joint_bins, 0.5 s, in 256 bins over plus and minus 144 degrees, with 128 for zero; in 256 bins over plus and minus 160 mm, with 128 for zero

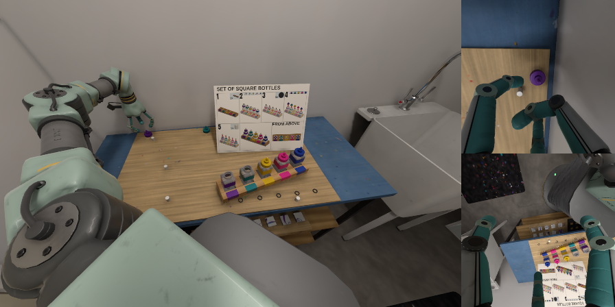R joints -6 138 49 116 -69 115 105, 269 -231 439, 0 0 -100, 0 100 0, 142, tips 0 -82 147, 71 41 147, -71 41 147. L joints 99 78 -112 50 -112 88 17, 390 765 84, 7 15 -99, 32 93 16, 50, tips 0 -28 101, 31 -18 146, -31 -18 147. Torso joints 345. Base. Head 32 47. Camera 91 45 559, 57 36 -73, 54 -84 0

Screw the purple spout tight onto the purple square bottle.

128 128 128 128 128 128 128 255 128 128 128 128 128 128 128 128 128 123 127 129 125 132 120 130 91 128 128 128 128 128 128 128 128 128 128 128 128 128 128 128
